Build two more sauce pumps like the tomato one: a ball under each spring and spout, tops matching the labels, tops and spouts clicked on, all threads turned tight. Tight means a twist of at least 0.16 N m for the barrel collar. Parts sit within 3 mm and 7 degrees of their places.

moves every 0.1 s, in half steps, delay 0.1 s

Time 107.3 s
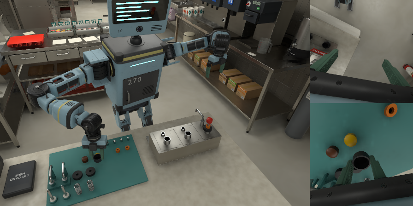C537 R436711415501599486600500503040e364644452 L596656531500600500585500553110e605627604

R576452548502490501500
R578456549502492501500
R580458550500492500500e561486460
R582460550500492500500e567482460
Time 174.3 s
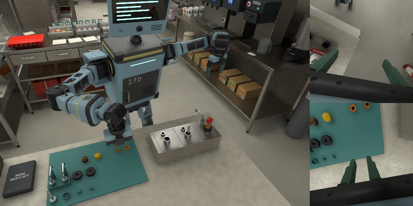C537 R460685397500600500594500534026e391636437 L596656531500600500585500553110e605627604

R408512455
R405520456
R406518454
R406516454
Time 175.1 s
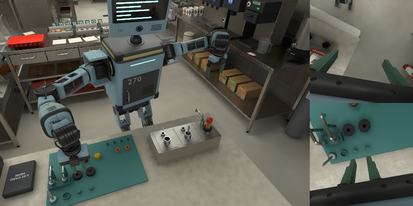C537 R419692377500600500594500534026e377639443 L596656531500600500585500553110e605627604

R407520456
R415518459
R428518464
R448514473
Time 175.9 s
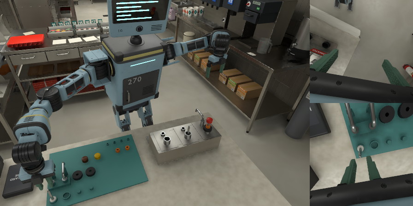C537 R392698364500600500594500534026e381642441 L596656531500600500585500553110e605627604

hold
hold
R500524500500500500494
R500548500
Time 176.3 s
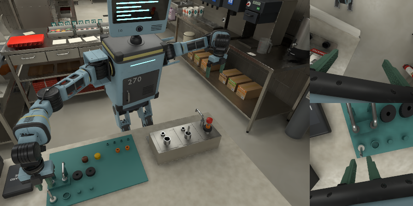C537 R392699364500600500594500534025e381643441 L596656531500600500585500553110e605627604

R500562500
R500560500e504516499
R500550500
R501534498
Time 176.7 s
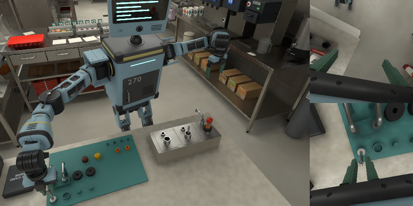C537 R392712364500600500594500534020e383647440 L596656531500600500585500553110e605627604

R500518500
hold
hold
hold
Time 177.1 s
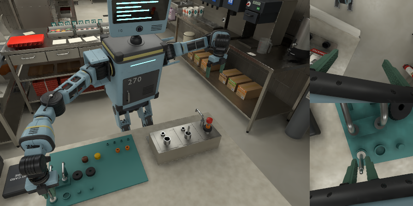C537 R392715364500600500594500534020e383648440 L596656531500600500585500553110e605627604

R500500500500500500480
hold
hold
hold
hold
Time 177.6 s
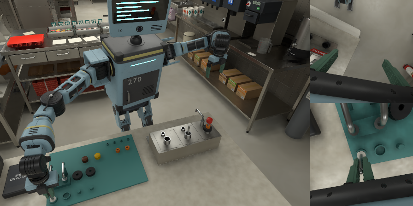C537 R392715364500600500594500534009e383648440 L596656531500600500585500553110e605627604

hold
R500478500
R506456502
R534454516
R566464534
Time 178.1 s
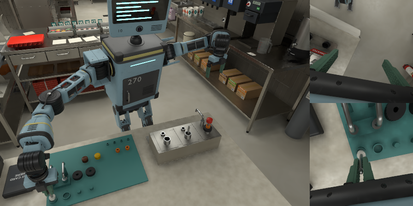C537 R395709366500600500594500534009e380645441 L596656531500600500585500553110e605627604

R586470545
R593472548
R597474549e495486502
R597474549e506484496
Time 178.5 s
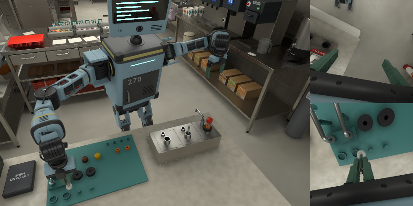C537 R415702376499600500594501534009e377642443 L596656531500600500585500553110e605627604

R597476549
R598474547
R595478549
R597476549
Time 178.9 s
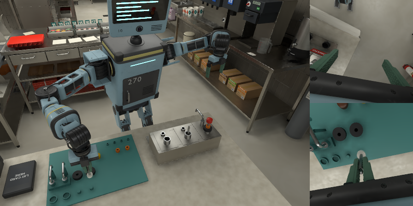C537 R436697387500600500594500534009e381641441 L596656531500600500585500553110e605627604

R597476549e538488482
R597476549e545486480
R595478549e550488479
R595480549e556490480
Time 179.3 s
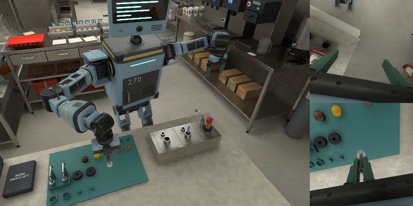C537 R457692398500600500594500534009e390638437 L596656531500600500585500553110e605627604

R597478549e562490482
R598476547e567488484
R597478549e571488485
R595480549e574488488
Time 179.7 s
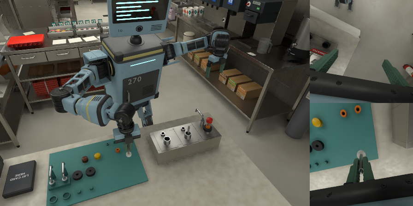C537 R479687409500600500594500534009e405636433 L596656531500600500585500553110e605627604

R595478549e579488492
R597478549e582486495
R597482549e587488501
R595482549e587488505
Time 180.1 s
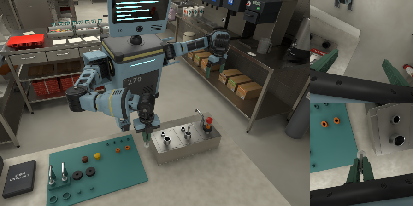C537 R500683420499600500594500534009e423633432 L596656531500600500585500553110e605627604

R590478545
R579488541
R560488530
R539494520
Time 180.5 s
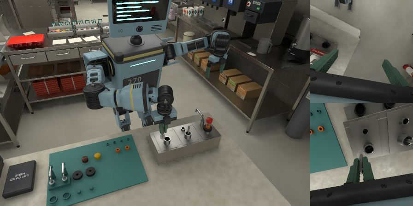C537 R517679429500600500594500534009e440631435 L596656531500600500585500553110e605627604

R521498512
R509502505
R504502501
hold
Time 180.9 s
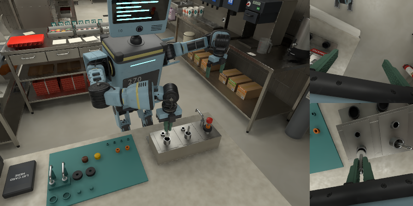C537 R520679430500600500594500534009e443631436 L596656531500600500585500553110e605627604

hold
hold
R500518500
R500536500
R500544500
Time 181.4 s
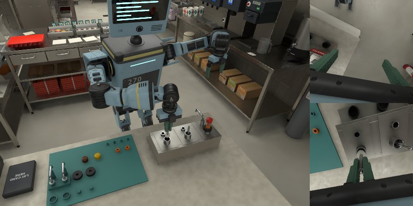C537 R520682431500600500594500534009e443633435 L596656531500600500585500553110e605627604

R501540498e498514499
R500538500e498512499
R500528500
R500516500
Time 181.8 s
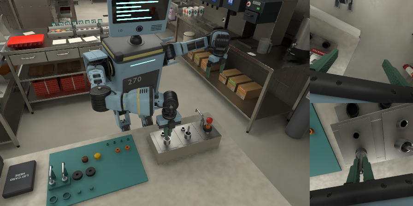C537 R520691430500600500594500534009e442637435 L596656531500600500585500553110e605627604

hold
R500500500
hold
hold
hold
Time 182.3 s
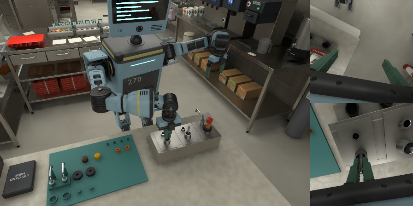C537 R520692430500600500594500534009e442637435 L596656531500600500585500553110e605627604

R500500500500500500540
R500500500500500500540
R500500500500500500540
R500500500500500500537
hold
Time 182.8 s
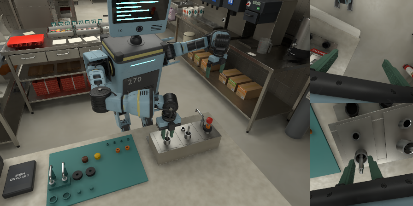C537 R520692430500600500594500534046e442637435 L596656531500600500585500553110e605627604

hold
hold
hold
R500490500
R500472500
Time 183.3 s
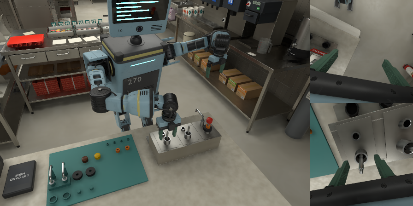C537 R520692430500600500594500534062e442637435 L596656531500600500585500553110e605627604

R500450500
R499434502
R482436496500490500500
R452450485500474500500
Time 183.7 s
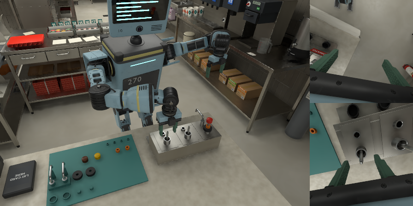C537 R520680430500600500594500535062e441631435 L596656531500600500585500553110e605627604

R426476476500464500500e431488486
R413502471500462500500e415500487
R406520471500462500500e410514489
R408530474499462502500e411520494
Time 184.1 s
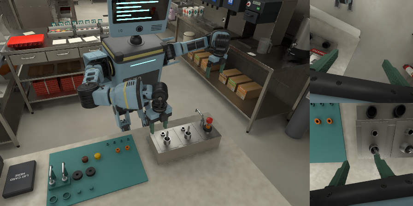C537 R503677425501600500581500558062e423631432 L596656531500600500585500553110e605627604

R410534472499462502500e414520497
R410536472502462501500e416520504
R410536472502462501500
R411536470500462500500
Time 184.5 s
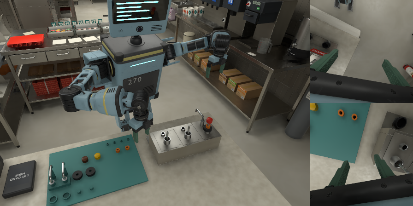C537 R483684419500600500561500579062e405635433 L596656531500600500585500553110e605627604

R412544473499462502500
R414542474499460502500
R414542474500460500500
R412542473500462500500
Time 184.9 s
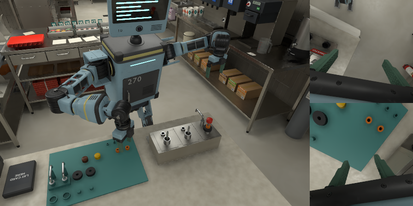C537 R464693413500600500535500594062e388641438 L596656531500600500585500553110e605627604

R412542473500462500500
R416544474500462500500
R416546472499462502500e449504529
R416546472499460502500
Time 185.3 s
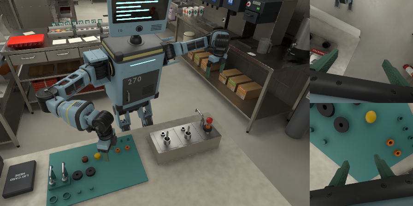C537 R445703407500600500506500600062e375643444 L596656531500600500585500553110e605627604

R420544474500460500500
R429542479500462500500
R447532483498466499500
R465522490498470499500
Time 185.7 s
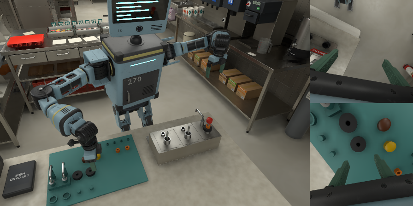C537 R428712401500600500477500597062e368645449 L596656531500600500585500553110e605627604

R479514493500480500500
R491508497
R496504499
hold
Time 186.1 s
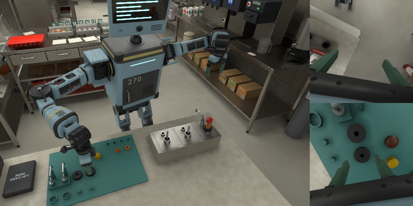C537 R425715400500600500466500594062e367645450 L596656531500600500585500553110e605627604

hold
hold
R501516503500500500494
R501530503
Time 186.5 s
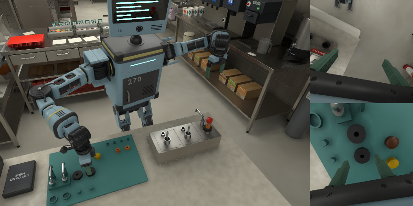C537 R425716400500600500466500594056e367645450 L596656531500600500585500553110e605627604

R501536503
R502534501
R500528500
R500520500
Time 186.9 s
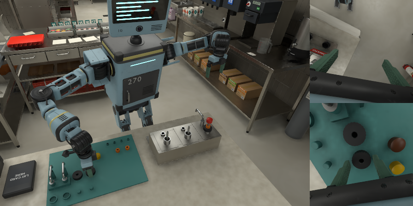C537 R425724400500600500466500594056e368647449 L596656531500600500585500553110e605627604

R500512500
hold
hold
hold
R500498500499500502460
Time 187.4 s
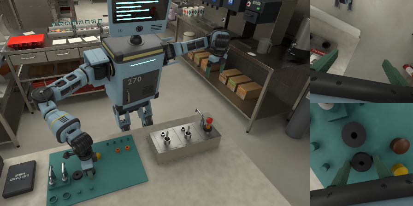C537 R425725400500600500466500594056e368648449 L596656531500600500585500553110e605627604

R500498500499500502460
R500500500500500500460
hold
hold
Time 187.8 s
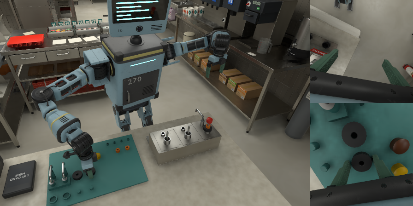C537 R425725400500600500466500594055e369648449 L596656531500600500585500553110e605627604

hold
R502500501500500500490
R502500501500500500490
R500500500500500500490
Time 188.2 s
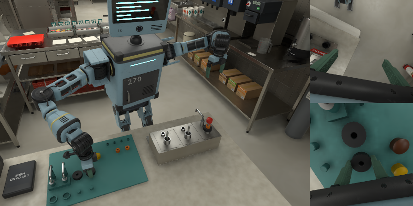C537 R425725400500600500466500594045e369648449 L596656531500600500585500553110e605627604

hold
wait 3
R500480500
R504456501500498500500
R517434506500484500500
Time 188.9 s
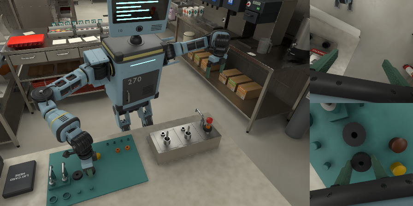C537 R425720400500600500465500594045e368647450 L596656531500600500585500553110e605627604

R535426515500470500500
R558426523500464500500e518478485
R575432529500464500500
R585438530500464500500
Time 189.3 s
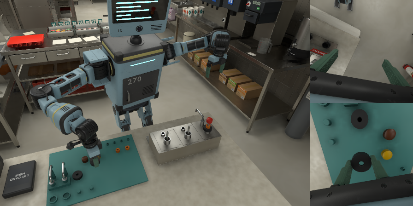C537 R436704405500600499443501582045e371643447 L596656531500600500585500553110e605627604

R589446531502464501500
R590450532502464501500
R592452533500464500500
R594456535500464500500e568478469
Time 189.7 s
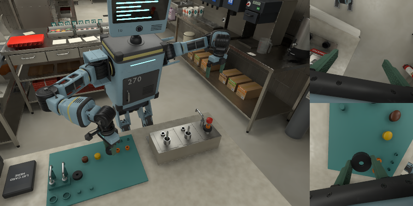C537 R456693412500600500423500564045e384640440 L596656531500600500585500553110e605627604

R595460536500464500500e574476471
R596462534500464500500e580480473
R596464534501464498500e583484476
R598464535501464498500e587482482
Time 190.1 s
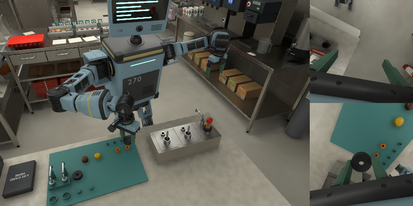C537 R477685420500600500408500540045e401636434 L596656531500600500585500553110e605627604

R597466537500464500500e591482488
R597468537500464500500e593482495
R597474537500464500500e596484500
R600474535500464500500e596484504
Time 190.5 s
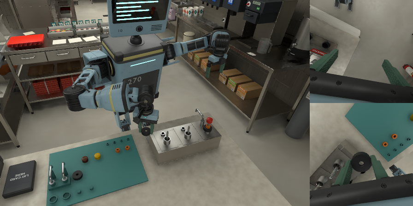C537 R499677428499600500401500513045e422632432 L596656531500600500585500553110e605627604

R600478535501466498500e598486511
R599478537501466498500e597486520
R601476538499464497500e599484527
R601488538498464499500e601492534
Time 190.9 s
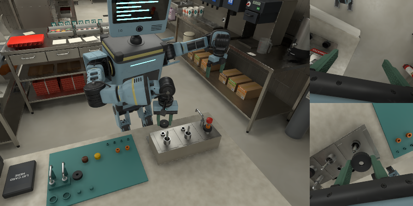C537 R521673437500600500401500486045e444628436 L596656531500600500585500553110e605627604

R600494535498464499500e600496540
R594500533500464500500e590498547
R580512531500464500500e579504545
R557518520499470497500
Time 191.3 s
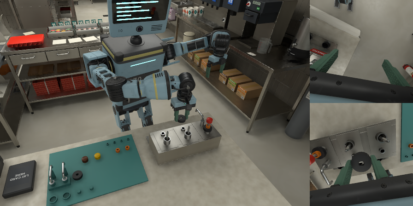C537 R541673444499600500409499459045e465628446 L596656531500600500585500553110e605627604

R531522509499478497500
R512520502501488498500
R504510501500496500500
R500504500
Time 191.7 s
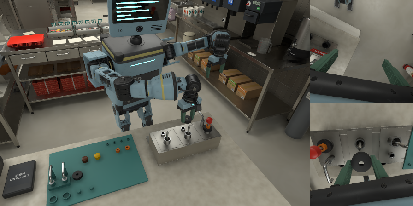C537 R545676446500600500414500450045e468630449 L596656531500600500585500553110e605627604

hold
hold
hold
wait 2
R507504486
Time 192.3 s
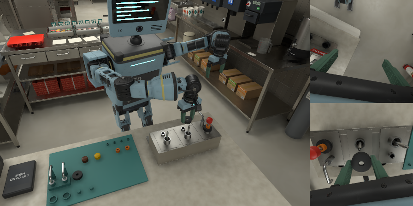C537 R545677446500600500413500450045e468630449 L596656531500600500585500553110e605627604

R514510473
R513520475
R508530484
R503536492
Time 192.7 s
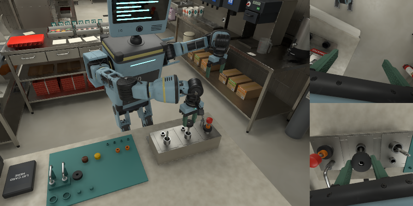C537 R548681441500600500413500450045e471633450 L596656531500600500585500553110e605627604

R501538498
R501538498
R503538499
R502536501
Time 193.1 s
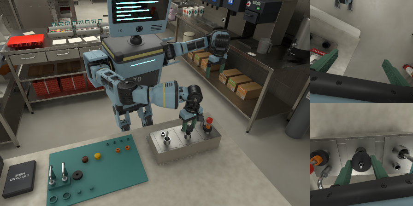C537 R548689441500600500413500450045e471638450 L596656531500600500585500553110e605627604

R500532500
R500524500
R500518500
hold
